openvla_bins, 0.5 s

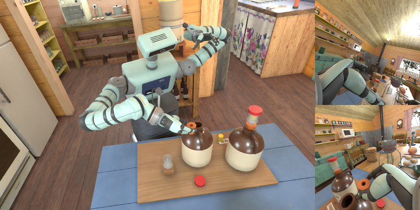R 118 78 634, 80 19 57, 41 52 -75, 16, tips 13 19 104, 14 58 106, 5 37 53. L 218 -275 821, -26 78 -57, -85 9 51, 81, tips 13 10 103, 18 -89 104, 3 -89 105. Camera 693, -10 -79 -60

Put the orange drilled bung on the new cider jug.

152 109 152 129 125 125 3 128 128 128 128 128 128 128 128 128 128 128 128 128 128 128 255 128 128 128 128 128 128 128 128 128
